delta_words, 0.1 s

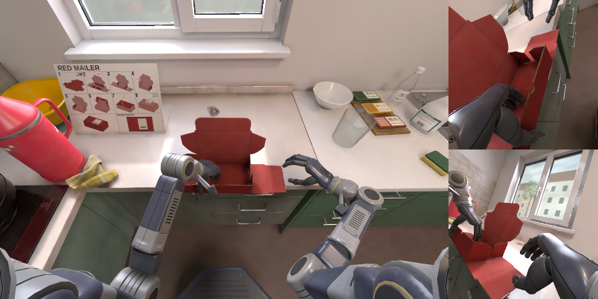R 236 602 363, -68 65 33, -34 -68 65, 44, tips 15 17 124, 21 77 126, 4 76 125, -12 77 122, -27 79 109. L -59 645 337, -11 99 -6, -65 -12 -75, 64, tips 17 -7 124, 20 -86 125, 4 -84 125, -12 -80 121, -27 -82 109. Base. Head 0 52. Camera 1467, 0 79 62, 100 0 0

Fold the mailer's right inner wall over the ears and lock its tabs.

R right 13 down 4 near 14 tipaway 8 ccw 2 tipright 4 open 1t500500500i500500500m500500500r500500500l500500500 L left 3 down 11 near 4 tipnear 2 tipleft 2 close 3t499498500i501501501m500501500r500500500l500500500 B500500500
